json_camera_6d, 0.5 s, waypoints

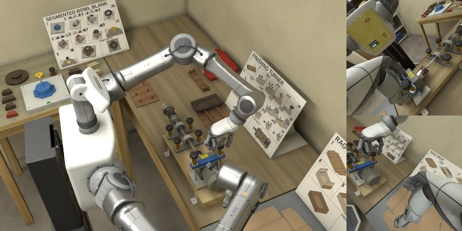R 211 271 1543, -16 69 70, 76 -37 54, 89, tips 10 -2 134, 25 104 136, 6 104 135, -12 104 131. L 182 114 1778, 9 73 68, 99 -16 4, 41, tips 14 -22 134, 26 -79 135, 7 -79 135, -11 -43 71. Base. Camera 1492, -9 -74 -66
{"right": {"position": [0.211, 0.271, 1.543], "rotation": [-0.634, -0.617, 0.466, 0.757, -0.374, 0.536], "gripper": 0.089, "thumb": [0.010, -0.002, 0.134], "index": [0.025, 0.104, 0.136], "middle": [0.006, 0.104, 0.135], "ring": [-0.012, 0.104, 0.131]}, "left": {"position": [0.182, 0.114, 1.778], "rotation": [-0.135, -0.663, 0.737, 0.987, -0.156, 0.040], "gripper": 0.041, "thumb": [0.014, -0.022, 0.134], "index": [0.026, -0.079, 0.135], "middle": [0.007, -0.079, 0.135], "ring": [-0.011, -0.043, 0.071]}, "base": [0.000, 0.000, 0.000]}

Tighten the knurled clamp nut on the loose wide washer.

{"right": {"position": [0.210, 0.271, 1.543], "rotation": [-0.634, -0.617, 0.466, 0.757, -0.374, 0.536], "gripper": 0.089, "thumb": [0.010, -0.002, 0.134], "index": [0.025, 0.104, 0.136], "middle": [0.006, 0.105, 0.135], "ring": [-0.012, 0.105, 0.131]}, "left": {"position": [0.182, 0.113, 1.778], "rotation": [-0.428, -0.572, 0.700, 0.900, -0.342, 0.271], "gripper": 0.025, "thumb": [0.016, -0.030, 0.134], "index": [0.026, -0.070, 0.135], "middle": [0.007, -0.070, 0.135], "ring": [-0.011, -0.043, 0.071]}, "base": [0.000, 0.000, 0.001]}
